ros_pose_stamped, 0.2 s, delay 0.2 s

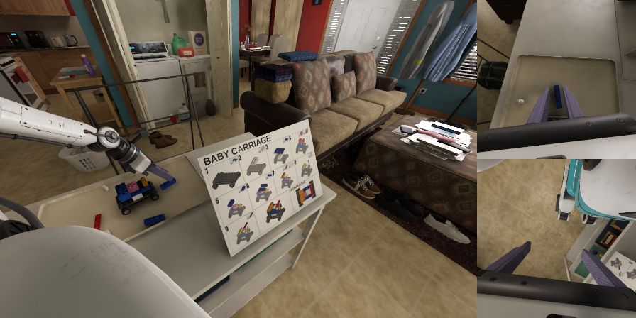R 242 -185 285, 0 0 -100, 0 100 0, 128. L 387 570 57, 50 -7 -87, -14 -99 -1, 31. Base. Head 35 38. Camera 141 49 530, 65 45 -62, 57 -82 0
right_pose: {position: {x: 0.2422, y: -0.1848, z: 0.2851}, orientation: {x: 0.000, y: 1.000, z: 0.001, w: 0.000}}
right_gripper: {position: 0.1280}
left_pose: {position: {x: 0.3871, y: 0.5699, z: 0.0575}, orientation: {x: 0.963, y: -0.070, z: 0.258, w: 0.016}}
left_gripper: {position: 0.0312}
base: {forward: 0.0000, left: 0.0000, turn_left: 0.000}
head: {pan: 0.611, tilt: 0.663}

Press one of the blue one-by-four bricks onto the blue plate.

right_pose: {position: {x: 0.2422, y: -0.1847, z: 0.2851}, orientation: {x: 0.000, y: 1.000, z: 0.001, w: 0.000}}
left_pose: {position: {x: 0.3875, y: 0.5700, z: 0.0551}, orientation: {x: 0.963, y: -0.068, z: 0.259, w: 0.017}}
base: {forward: -0.0002, left: 0.0000, turn_left: 0.000}
